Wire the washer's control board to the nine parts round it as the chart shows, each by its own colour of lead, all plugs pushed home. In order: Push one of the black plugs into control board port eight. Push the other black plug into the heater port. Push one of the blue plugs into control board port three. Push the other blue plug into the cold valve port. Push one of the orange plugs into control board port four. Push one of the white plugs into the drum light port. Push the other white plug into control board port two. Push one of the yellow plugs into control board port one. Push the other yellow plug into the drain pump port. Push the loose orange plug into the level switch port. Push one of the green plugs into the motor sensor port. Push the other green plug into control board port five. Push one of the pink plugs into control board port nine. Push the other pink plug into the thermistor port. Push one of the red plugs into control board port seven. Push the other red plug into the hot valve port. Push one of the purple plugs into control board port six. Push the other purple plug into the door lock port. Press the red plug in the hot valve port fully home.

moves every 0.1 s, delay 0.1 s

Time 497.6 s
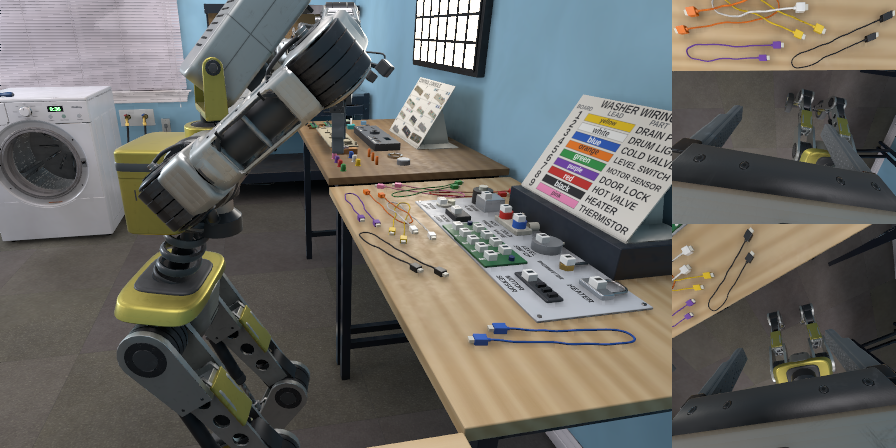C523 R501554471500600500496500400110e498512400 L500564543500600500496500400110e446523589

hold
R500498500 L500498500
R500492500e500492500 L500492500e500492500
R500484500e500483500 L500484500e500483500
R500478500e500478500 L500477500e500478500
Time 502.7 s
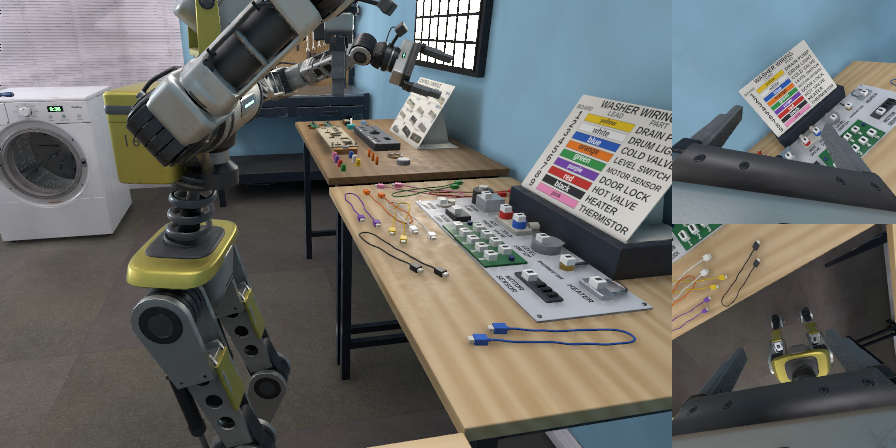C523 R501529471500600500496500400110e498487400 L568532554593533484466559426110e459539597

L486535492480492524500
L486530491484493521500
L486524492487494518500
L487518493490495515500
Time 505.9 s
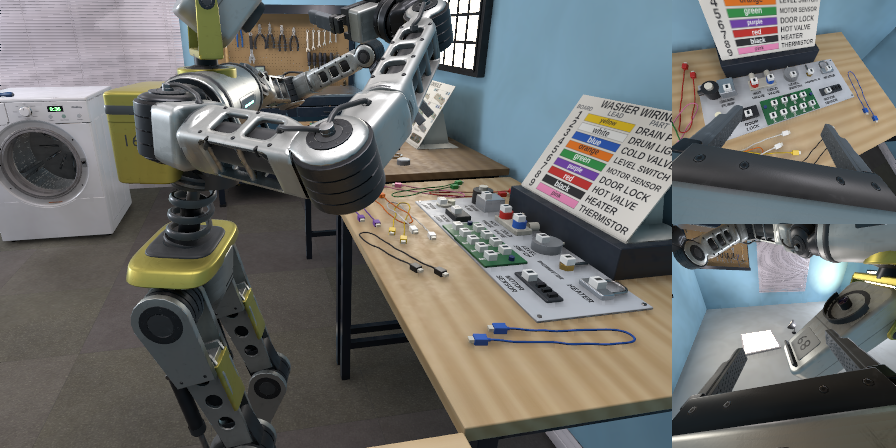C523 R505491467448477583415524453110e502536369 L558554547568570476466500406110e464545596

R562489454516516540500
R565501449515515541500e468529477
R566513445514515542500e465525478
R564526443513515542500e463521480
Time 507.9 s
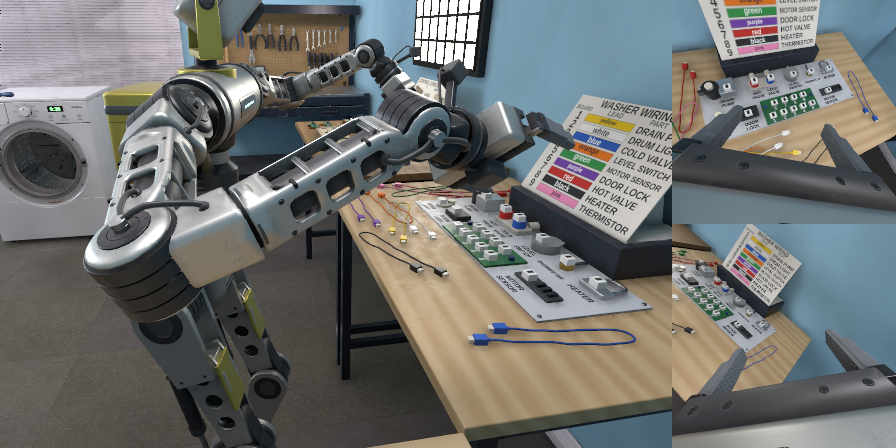C523 R561546397576537553564441450110e458551343 L558554547568570476466500406110e464545596

R472530495508501526500e488496497
R473525496507501523500e490497498
R475520497506501520500e491495498
R477516498505500518500e493494498
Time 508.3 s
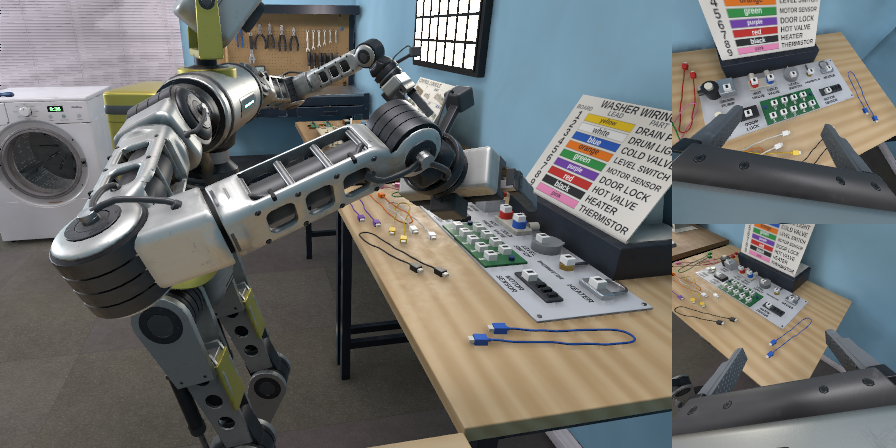C523 R549558395559556558579476443110e452550341 L558554547568570476466500406110e464545596

R480512499504500515500e496495499
R484509500503500512500e496497499
R487507500502499509500e497498499
R491504500501500506500e497497499
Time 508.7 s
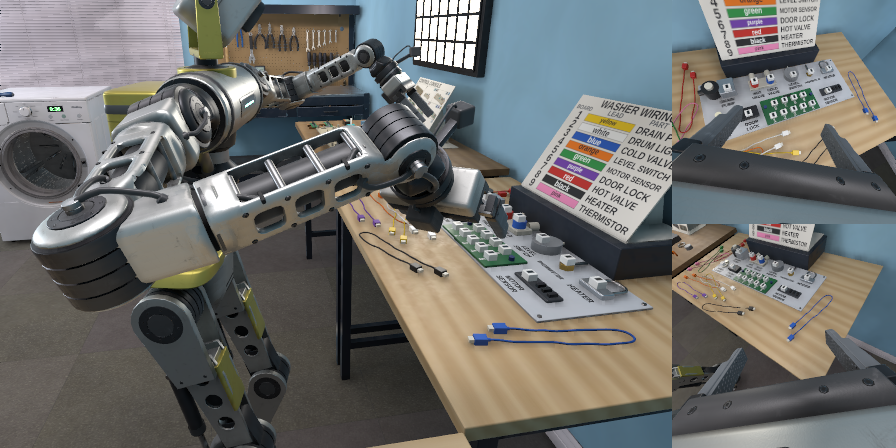C523 R541563395547564562582496442110e449547340 L558554547568570476467500406110e464545596

R495502500500500503500e499499500
hold
hold
hold
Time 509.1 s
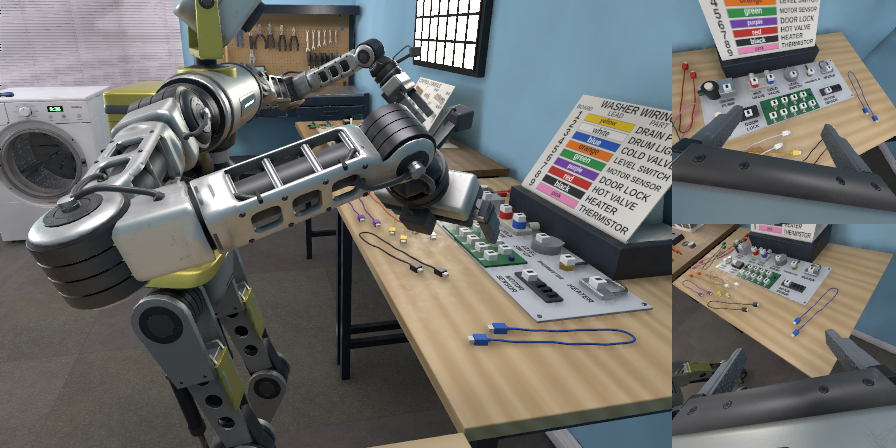C523 R539564394544565562582500442110e448547340 L558554547568570476467500406110e464545596

R500500500 B500500503
B500500510
B500500522
B500500533
R500500501 L500500501 B500500544
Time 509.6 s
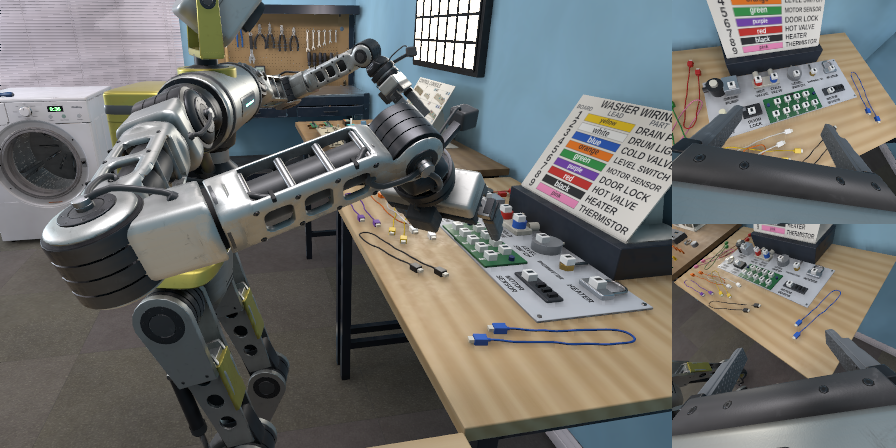C523 R542564398542565563584499445110e453547341 L555554551568570478470500405110e460545597

L499500501 B500500553
R500500501 B500500561
B500500567
R500500501 L500500501 B500500572
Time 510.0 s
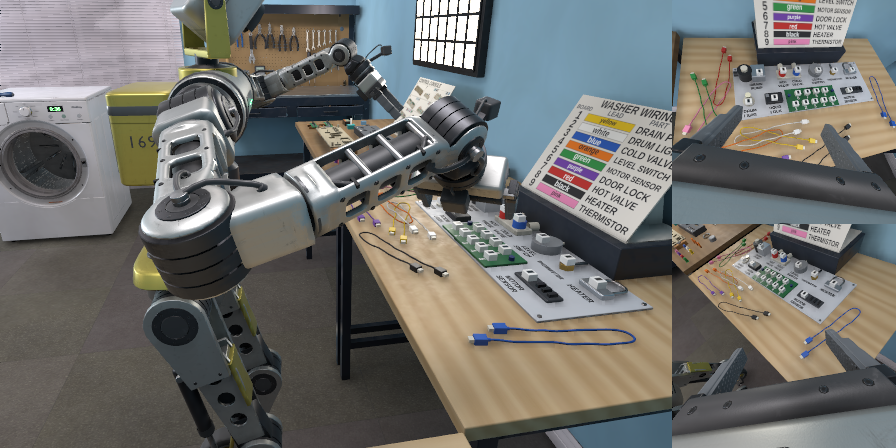C523 R551564416531565569591499459110e473547346 L540554570571570489485500401110e439544600

B500500575
B500500577
B500500576
B500500574
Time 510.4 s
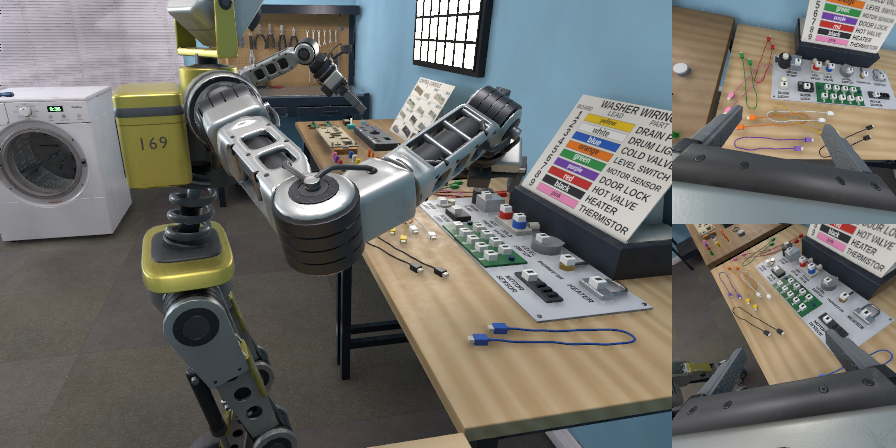C523 R560564445515565574598499481110e500547358 L515554592572570505508500400110e409544598

B500500570
B500500565
R501500500500500501500 B500500557
B500500549
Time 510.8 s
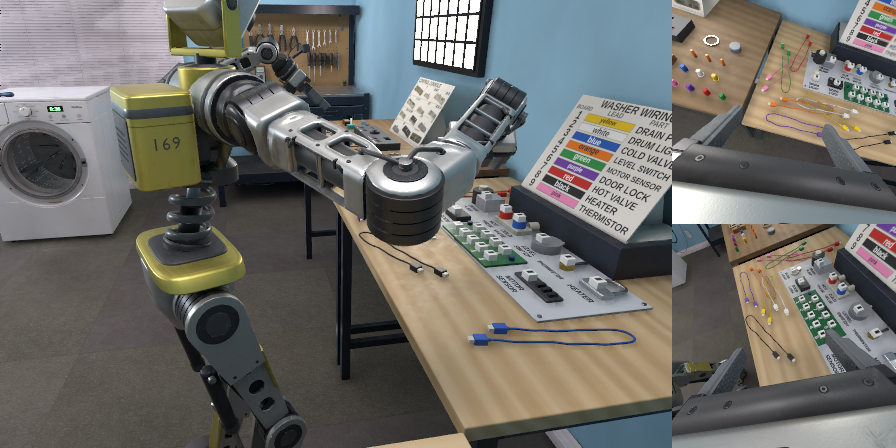C523 R562564474498565576600499503110e522547376 L486554607569570521529500404110e382544590

L501500499 B500500539
R500499499 B500500529
B500500517
R500500498 L501500500 B501500505
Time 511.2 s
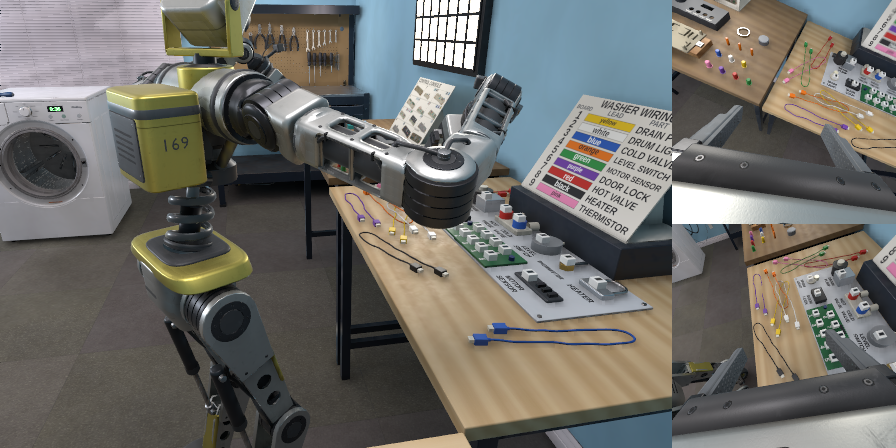C523 R561564490488566575599500515110e533548388 L468554613566570529541500409110e367544583

B509500493
B521500480
B535499467
R503502501500500500500 L503502501 B547498457
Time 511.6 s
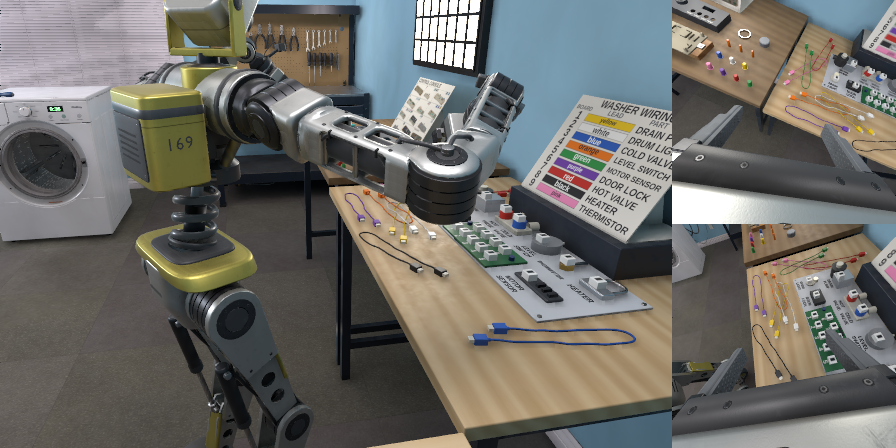C523 R564564490490565575599500513110e535547389 L474554615566569528539500408110e373545587

R502501500 L503501500 B555497450
B559497446
R500500499 L501500500 B559497445
B555498448
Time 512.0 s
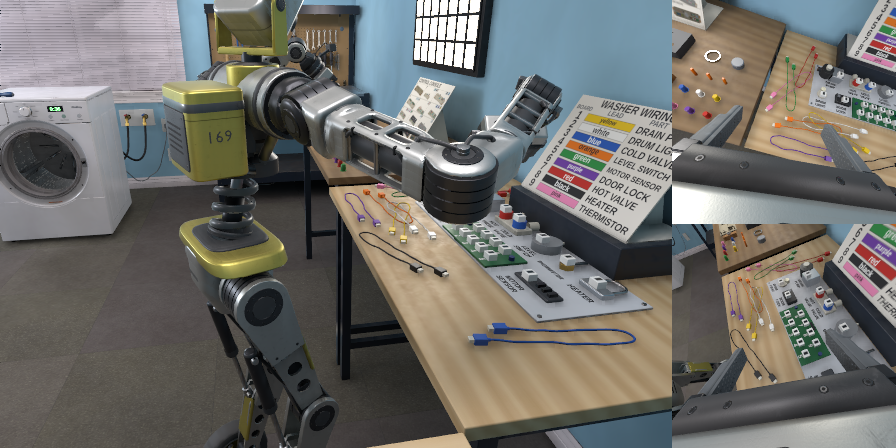C523 R584564484501565576600500499110e540547388 L514554621569570518525500403110e410545609

B548498455
R499500500 B538498464
B526499476
L498499499 B511500489
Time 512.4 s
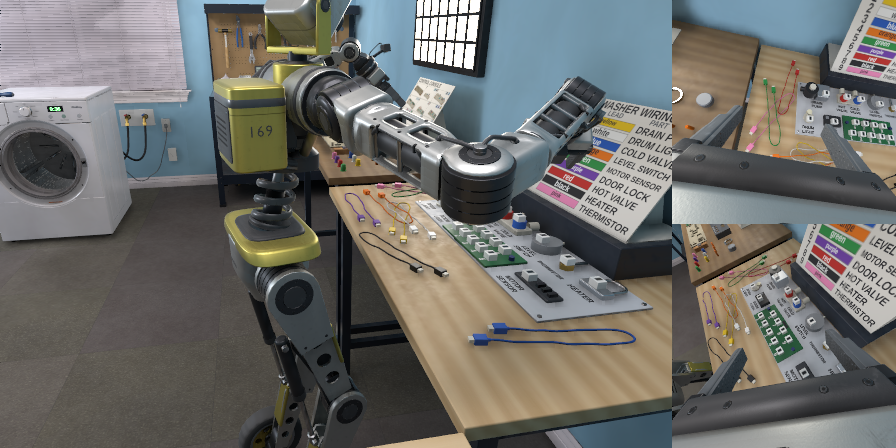C523 R602564476512565575599500485110e544546387 L552555622571570508512500401110e447545624

R498499501 L496499500
hold
hold
hold
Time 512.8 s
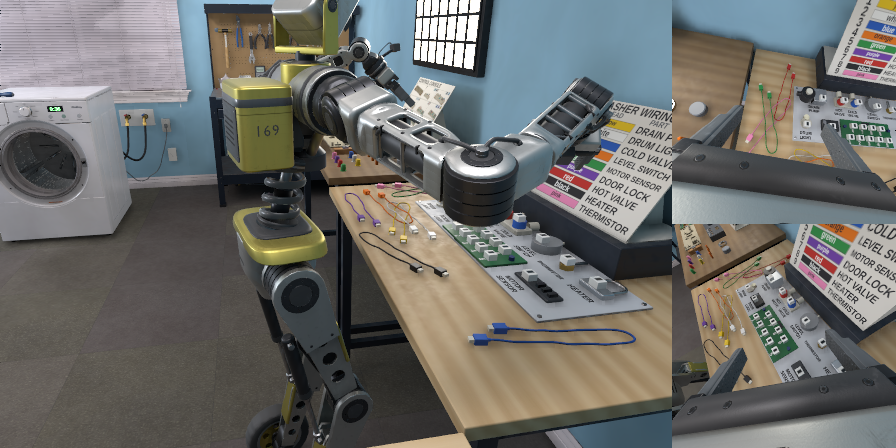C523 R604564475513565575599500483110e545547387 L555554621571570507510500400110e451545625

hold
L500500500
hold
hold
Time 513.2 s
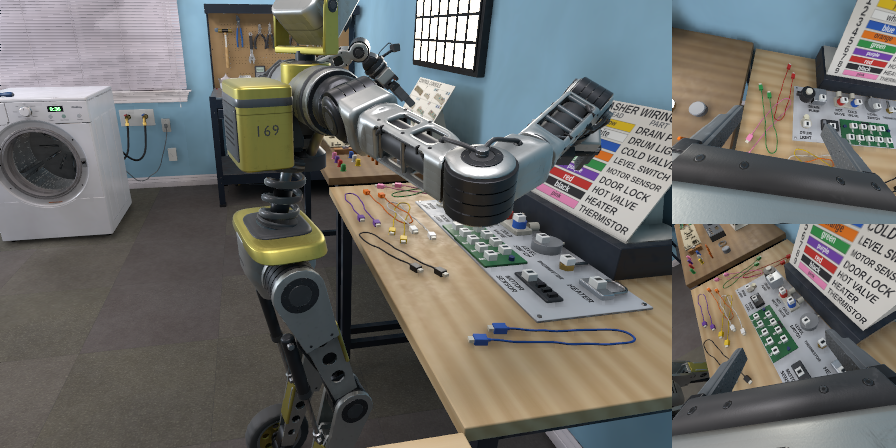C523 R604564475513565575599500483110e545547387 L556554621571570507510500400110e451545625

hold
R496501501491498496460
R491502503482496493460
R484502505476495491460
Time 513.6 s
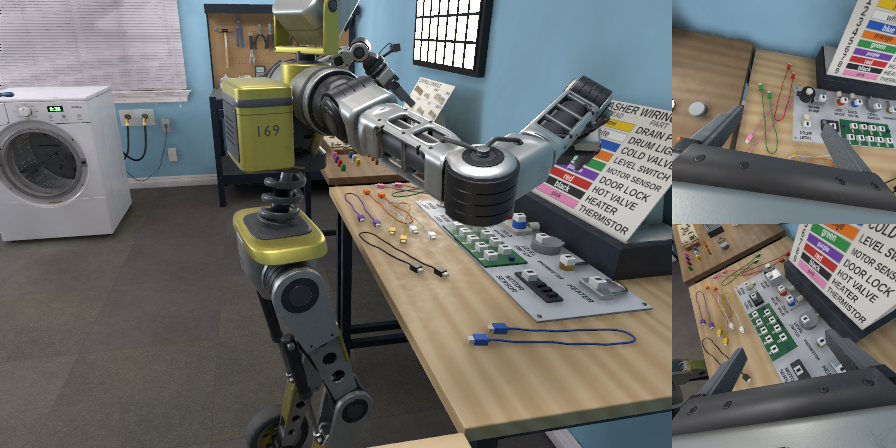C523 R603564475514569571599497484098e546547388 L556554621571570507510500400110e451545625

R477504507473494490460
R472505508472493490469
R468506509472492492500
R466507510471492493500e537498538
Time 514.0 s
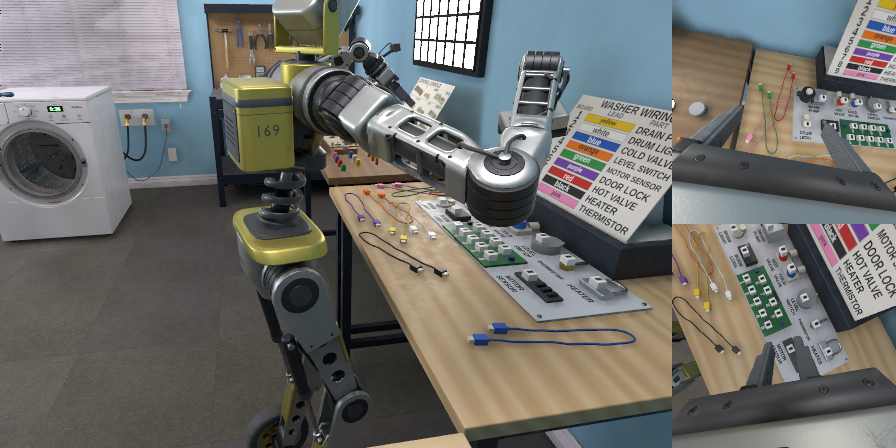C523 R594566478520589542598479498027e557550396 L556554621571570507510500400110e451545625

R465508510472492494500e536487540
R468509508475493496500e531483539
R471509508478493497500e526475537
R472511508478493498500e523462539
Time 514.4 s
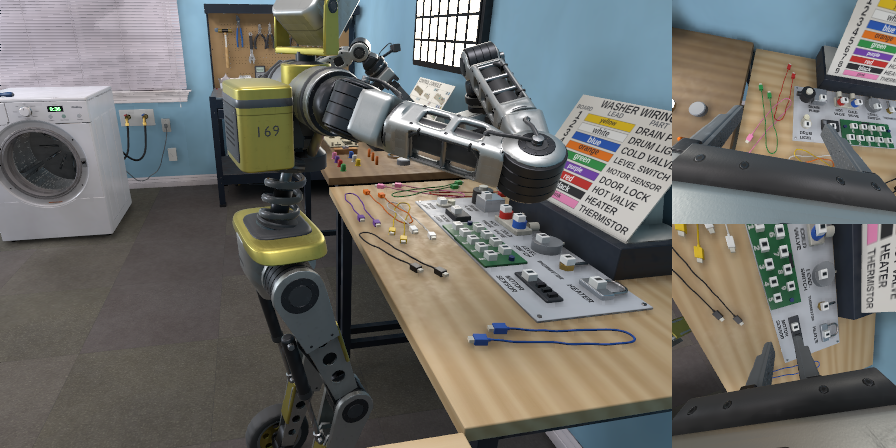C523 R579569482527596506594473519027e571547413 L556554621571570507510500400110e451545625

R470515508476493499500e521457546 Le498498500
R470520507475493499500e517463558
R471527507474493500500e513474565
R474534507474494501500e506482571
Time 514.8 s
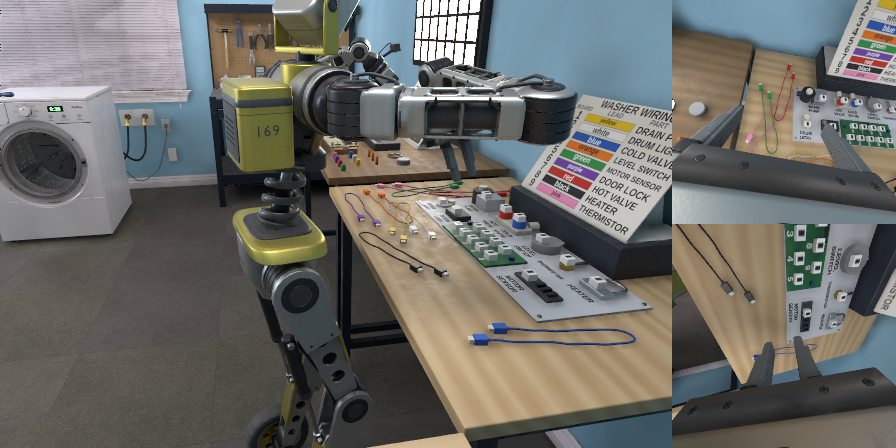C523 R566576485532592475590480538027e581530434 L556554621571570507510500400110e451545625

R480542505477495501500e500492566
R485549503481496501500e495500559
R491554502487497502500e490501553
R496555501493498501500e491507540
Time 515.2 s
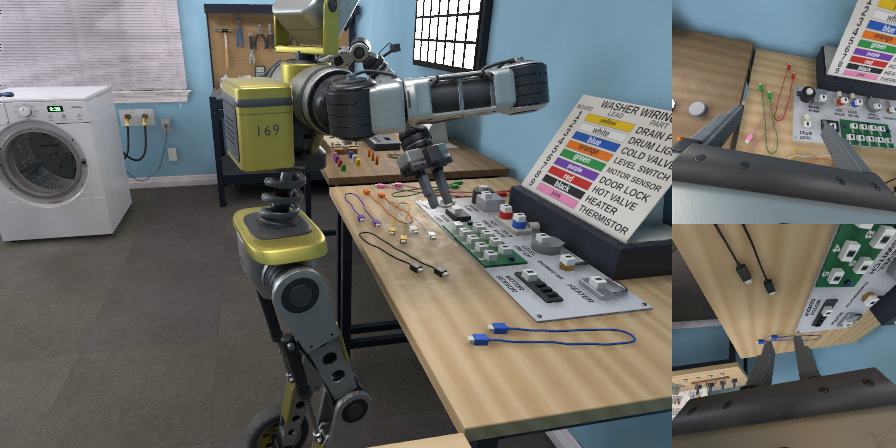C523 R557594487534578447587496550027e581526464 L556554621571570507510500400110e451545625

R499550500e494520524
R499541500
R499523500
hold
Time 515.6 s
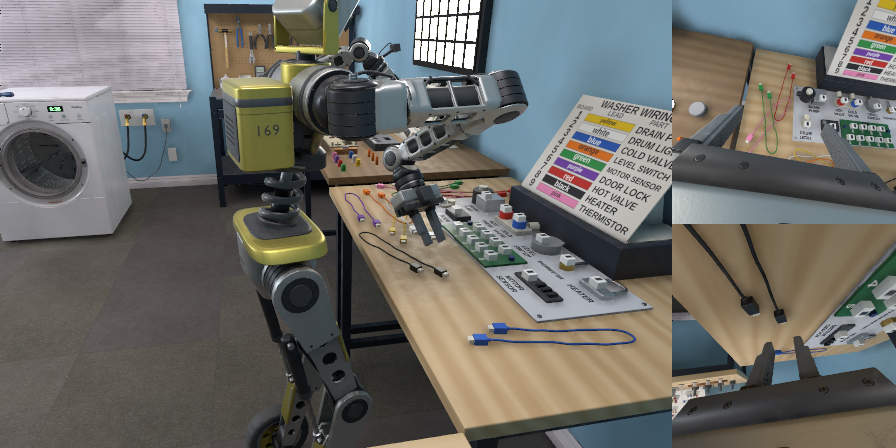C523 R556616487535574442586500551027e578533476 L556554621571570507510500400110e451545625

hold
hold
R504512493500498501500
R508524487500496501500
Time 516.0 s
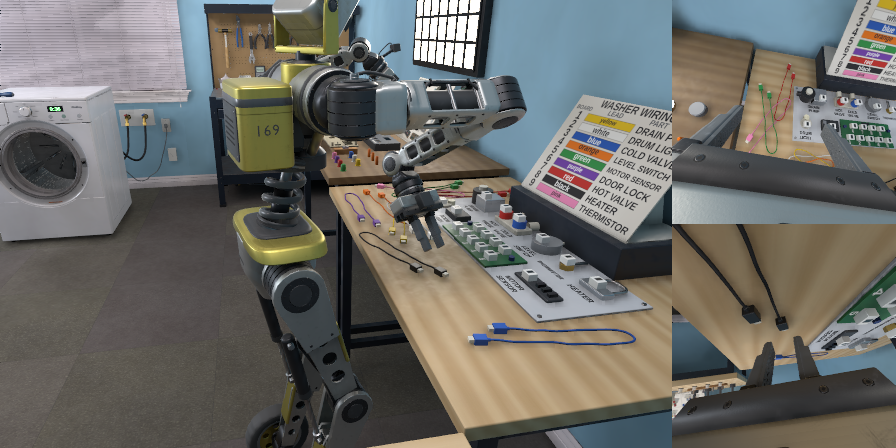C523 R556617488535574443586500551027e578535477 L556554621571570507510500400110e451545625

R508525487500497500500
R506520491
R503513495
R501507498
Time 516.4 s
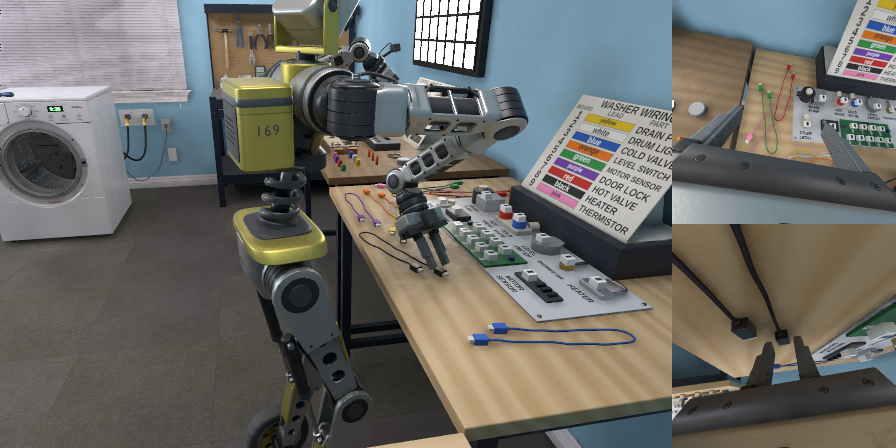C523 R559627483536574444584500555027e578540474 L556554621571570507510500400110e451545625

hold
hold
R500500500500500500472
hold
